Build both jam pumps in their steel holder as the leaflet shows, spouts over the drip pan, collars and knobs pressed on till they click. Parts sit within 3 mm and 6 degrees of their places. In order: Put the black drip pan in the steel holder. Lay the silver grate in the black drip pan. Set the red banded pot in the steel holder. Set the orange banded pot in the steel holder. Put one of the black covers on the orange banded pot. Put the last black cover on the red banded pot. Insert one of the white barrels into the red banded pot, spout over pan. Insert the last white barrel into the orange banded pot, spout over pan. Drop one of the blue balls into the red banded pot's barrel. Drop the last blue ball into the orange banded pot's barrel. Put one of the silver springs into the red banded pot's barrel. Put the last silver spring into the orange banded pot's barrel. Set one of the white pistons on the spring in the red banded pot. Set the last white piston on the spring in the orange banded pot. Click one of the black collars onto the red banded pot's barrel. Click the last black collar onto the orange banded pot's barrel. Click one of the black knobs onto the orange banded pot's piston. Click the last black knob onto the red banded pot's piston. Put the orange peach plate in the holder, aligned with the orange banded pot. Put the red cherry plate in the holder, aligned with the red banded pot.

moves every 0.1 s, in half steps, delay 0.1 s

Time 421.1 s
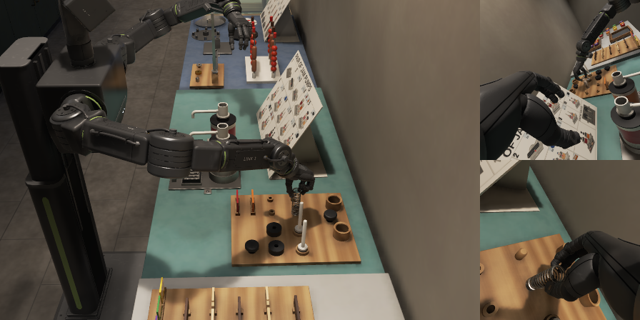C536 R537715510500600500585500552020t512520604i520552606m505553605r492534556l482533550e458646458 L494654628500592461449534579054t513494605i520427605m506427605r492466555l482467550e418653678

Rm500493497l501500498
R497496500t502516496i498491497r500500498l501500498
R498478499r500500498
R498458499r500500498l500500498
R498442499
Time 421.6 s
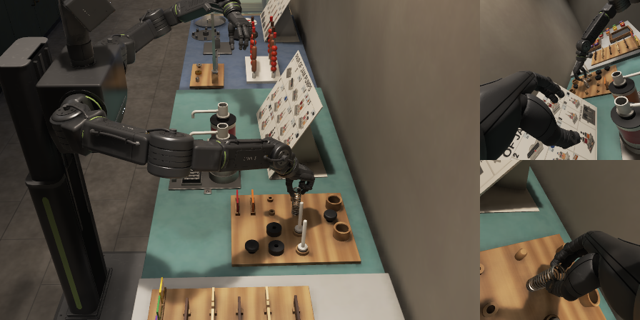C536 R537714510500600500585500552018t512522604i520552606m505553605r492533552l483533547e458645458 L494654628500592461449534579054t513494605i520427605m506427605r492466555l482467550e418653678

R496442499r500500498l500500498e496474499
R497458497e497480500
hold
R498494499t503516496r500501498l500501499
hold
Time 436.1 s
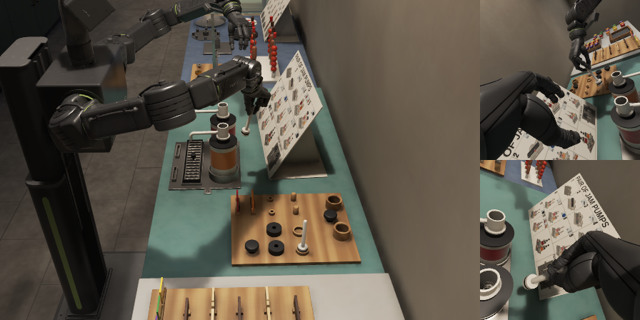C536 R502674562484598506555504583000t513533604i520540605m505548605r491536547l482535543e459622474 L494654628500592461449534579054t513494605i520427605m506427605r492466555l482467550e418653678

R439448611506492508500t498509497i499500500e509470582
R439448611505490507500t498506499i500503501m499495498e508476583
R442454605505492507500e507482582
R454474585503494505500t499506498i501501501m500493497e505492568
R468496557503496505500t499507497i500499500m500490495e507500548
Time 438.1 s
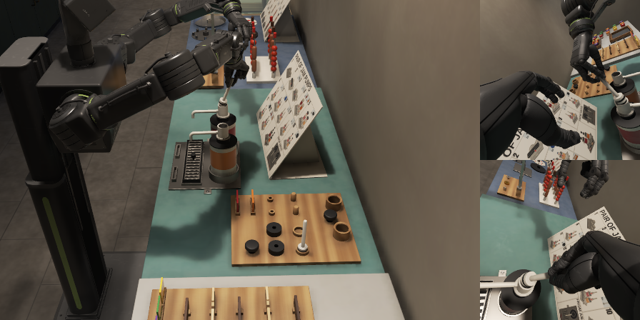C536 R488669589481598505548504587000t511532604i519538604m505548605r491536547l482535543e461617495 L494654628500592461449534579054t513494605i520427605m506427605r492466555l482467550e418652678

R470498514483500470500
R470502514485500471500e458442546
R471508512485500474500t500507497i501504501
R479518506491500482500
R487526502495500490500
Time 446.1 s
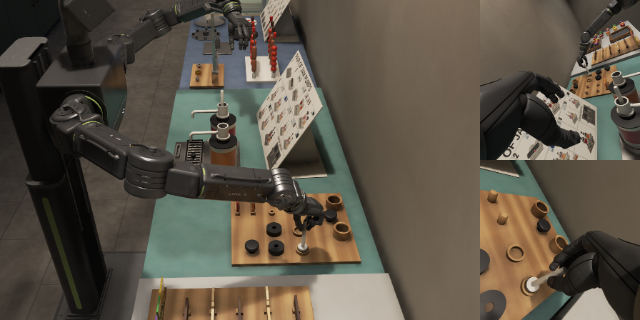C536 R538713473500600500585500552005t513528605i520546605m505545606r491534556l482533550e448648446 L494654628500592461449534579054t513494605i520427605m506427605r492466555l482467550e418653678

Rt500507498i499499499m500496498r500500499l500500499
R497496500t501512496i499498498m500494497r500500497l501500498
R496482499t500510497m499495498
R496464499t500508498l501500498
R497452500r500500498l501500498
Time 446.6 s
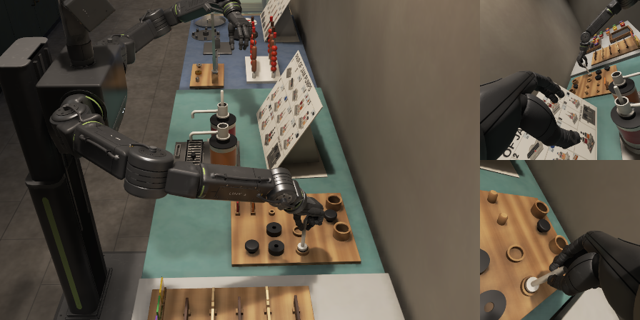C536 R538712473500600499585500552003t513529604i520546605m506544606r491534553l482533548e448647446 L494654628500592461449534579054t513494605i520427605m506427605r492466555l482467550e418653678

R497452500i499496499r500500498
R498466499r500500498l500500498
R498482499
Rr500500498l500500498
hold
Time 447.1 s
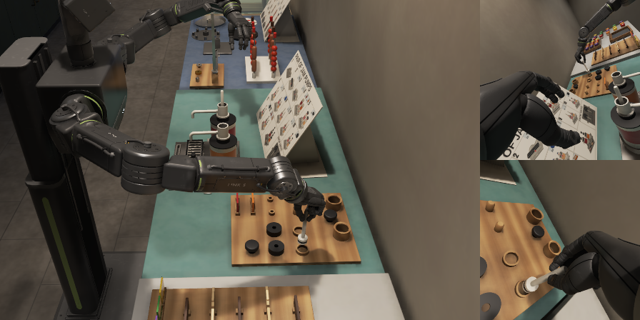C536 R538704473500600500585500552002t513530604i520546605m505543606r492534551l482533545e447644445 L494654628500592461449534579054t513494605i520427605m506427605r492466555l482467550e418653678

hold
Rt499507498r500501498l500501499
hold
R497498500
hold
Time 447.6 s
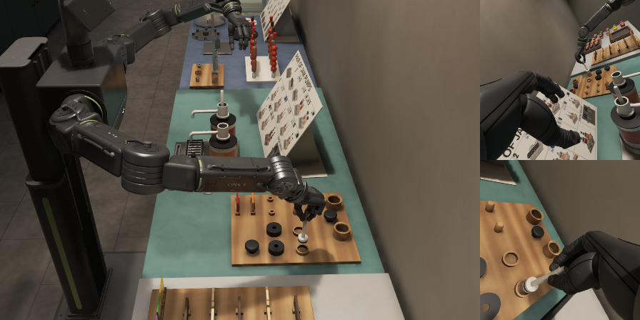C536 R538704473500600500585500552002t513530604i520545605m505543606r492535548l482534544e447644445 L494654628500592461449534579054t513494605i520427605m506427605r492466555l482467550e418653678

hold
R486488520503500500500e497484500
R471476541504500501500
R453462568507500504500
R442452587509500505500t499508497i499496498r500501499l500501500
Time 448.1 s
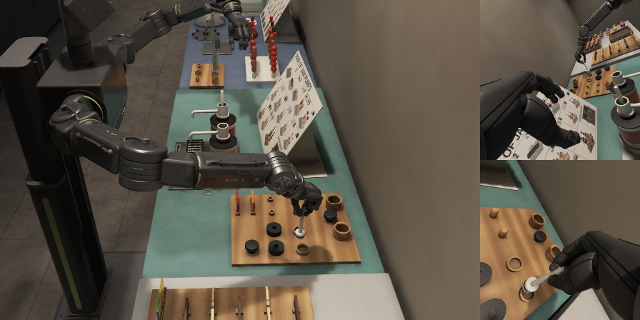C536 R535702477500600501585499552002t513530604i520545605m505543606r492535548l482534543e446642444 L494654628500592461449534579054t513494605i520427605m506427605r492466555l482467550e418652678

R434448599510500506500t499510496i499495498m500495497e481468492
R432444605510500506500t500511496l500501499e484472494
R429444605510500506500e487468500
R429442605510500506500t500510497i499494498e490464505
R429442605512500508500e495460512
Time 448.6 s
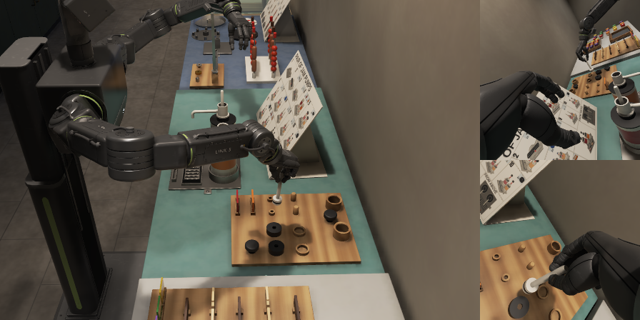C536 R521691499497600508586499551001t513531604i520545605m505543605r492536547l482535543e442634443 L494654628500592461449534579054t513494605i520427605m506427605r492466555l482467550e418653678

R429442605513498506500e500462516
R431442606513498506500e503458521
R429444608510498506500
R428444607510500506500
R429444605510500506500
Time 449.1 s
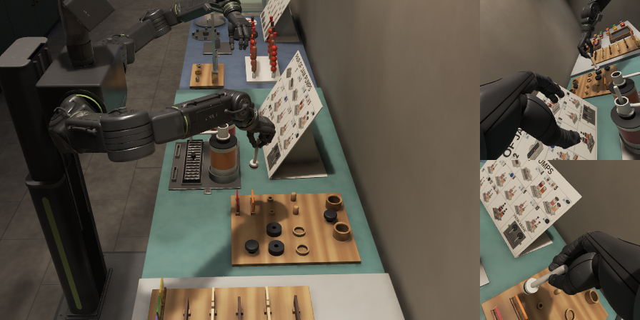C536 R505677524492598516586498552001t513531604i520545605m505543605r492536547l482535542e441623447 L494654628500592461449534579054t513494605i520427605m506427605r492466555l482467550e418652678

R429444605512500508500e509452542
R430444604512500508500e510448547
R432444602510500506500e508448552
R433448598512500505500e507452553
R447470578
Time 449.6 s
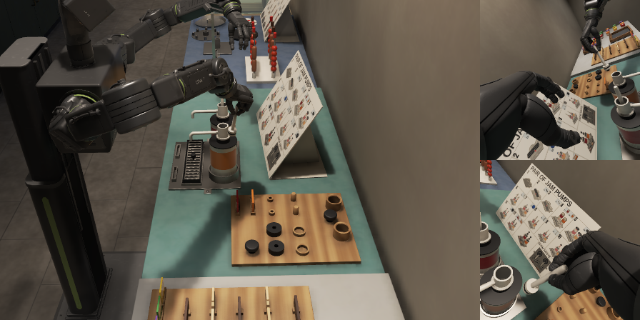C536 R491666547488596524586498551001t513531604i520545605m505543605r492536547l482535542e443612457 L494654628500592461449534579054t513494605i520427605m506427605r492466555l482467550e418653678

R463492553507498504500
R479504524
R491504508t500508497m500496498
Rt500506498i498495498m500497499
hold
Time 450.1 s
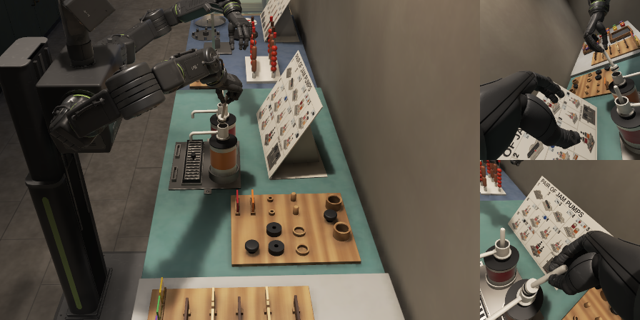C536 R486665554486595526586498552001t512530604i520545605m505543605r492536547l482535542e444609461 L494654628500592461449534579054t513494605i520427605m506427605r492466555l482467550e418653678

hold
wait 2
R498500496
hold
R498500496
hold
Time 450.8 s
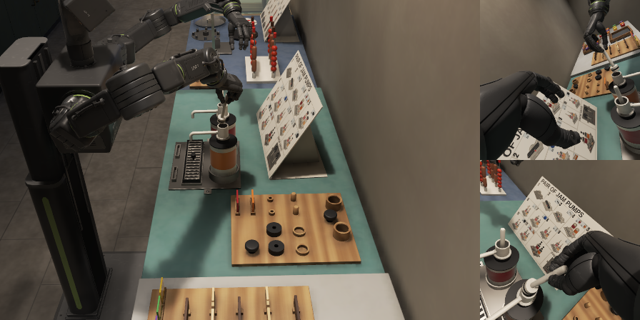C536 R486665554486595526586498552001t512530604i520545605m505543606r492536547l482535542e444610461 L494654628500592461449534579054t513494605i520427605m506427605r492466555l482467550e418653678

hold
R500508494503504497500
R500516494505504494500
R498520493505504494500
R498518496
R500512494
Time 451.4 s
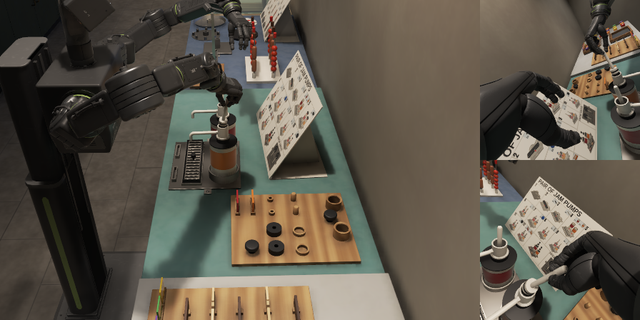C536 R487668554490595529587494550001t512530604i520545605m505543606r492536547l482535542e444610460 L494654628500592461449534579054t513494605i520427605m506427605r492466555l482467550e418653678

R500504494497500497500
R495498503487500491500
R488496514478500486500e496460544
R483498523473500482500e495450561
R482500524470500483500
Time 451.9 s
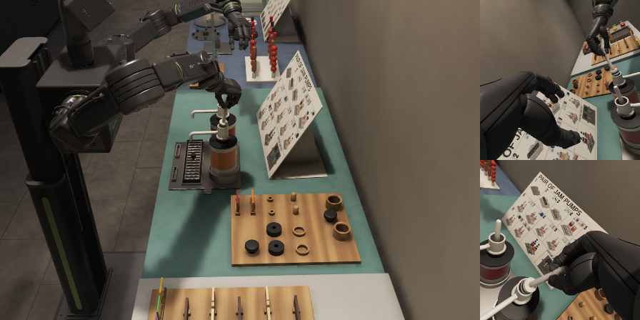C536 R486668555496598519586494550001t512530604i520545605m505543606r492536547l482535542e443605466 L494654628500592461449534579054t513494605i520427605m506427605r492466555l482467550e418653678

R481504523472500484500
R482508521475500484500
R486516517483500489500
R491526508
R496538502
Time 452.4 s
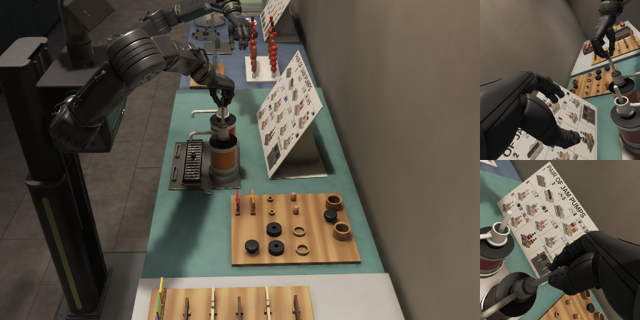C536 R483671559506600503586494551001t512530604i520545605m505543606r492536547l482535542e443599478 L494654628500592461449534579054t513494605i520427605m506427605r492466555l482467550e418653678

R497548497
R497552497e524518515
R498550499e524518515
R498532499
R497516497
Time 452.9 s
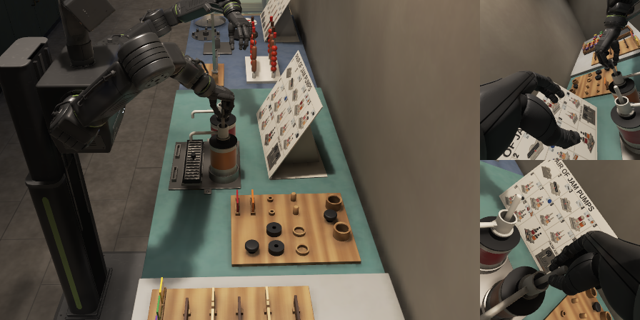C536 R483681559506600503586494551001t512530604i520545605m505543606r492536547l482535542e448602480 L494654628500592461449534579054t513494605i520427605m506427605r492466555l482467550e418653678

R497504497
hold
hold
Rt500505498i499496498m500498499
Rt500502500i500499500m500499500
Rt500499500i500501500m500501500
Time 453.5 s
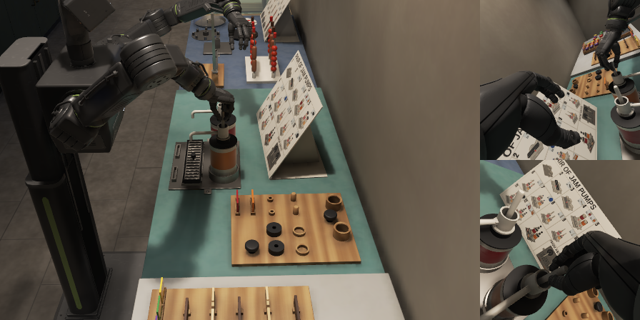C536 R483682559506600503586494551002t512529604i520546605m505543606r492536547l482535542e448603480 L494654628500592461449534579054t513494605i520427605m506427605r492466555l482467550e418653678

Rt500499500i500501500m500502500
Rt500498500i500502500m500502500
Rt500498500i500502500m500503500
R498500499t500495500i500507500m500508500r500499501l500500501
Rt500489500i500512500m500515500r500498503
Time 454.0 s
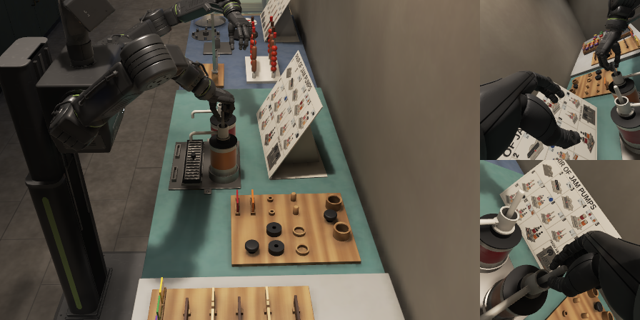C536 R483682559506600503586494551010t512526604i520550605m505548606r492535547l482535543e448603480 L494654628500592461449534579054t513494605i520427605m506427605r492466555l482467550e418653678

Rt500485500i500516500m500518500r500499505l500499503
Rt500482500i500517500m500518500r500499504l501498505
Rt500483500i500516500m500517500
Rt500490500r500500502l500500503
Rt500496500r500500502l500500501
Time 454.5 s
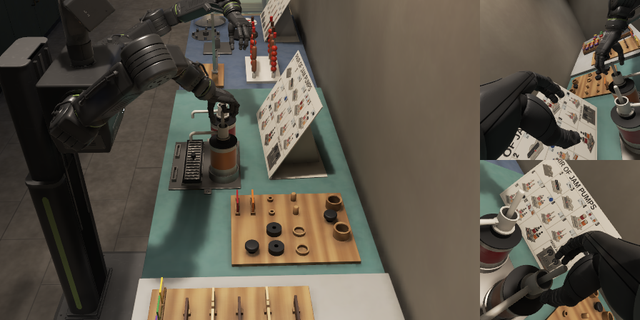C536 R483682559506600503586494551058t512503605i520574606m505574606r492534553l482533548e448603480 L494654628500592461449534579054t513494605i520427605m506427605r492466555l482467550e418653678

Rl500500501
Rr500500502l500500501
hold
R497496497
R497476497l501500501
R501458493
R518460473
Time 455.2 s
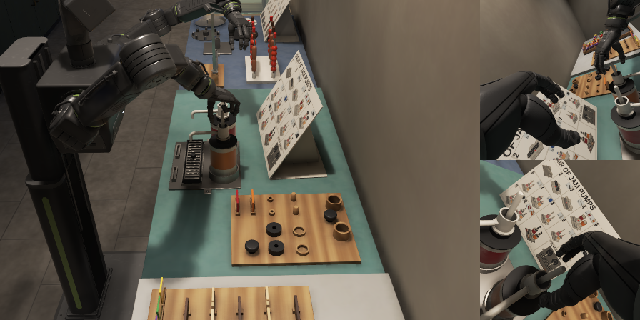C536 R483679559506600503586494551060t512503605i520575606m505576606r492534555l482533550e447601479 L494654628500592461449534579054t513494605i520427605m506427605r492466555l482467550e418653678

R537482450499498502500
R555516426
R565542414500498503500e520564427
R571558408499498502500e526590417
R571566408499498502500e524604416
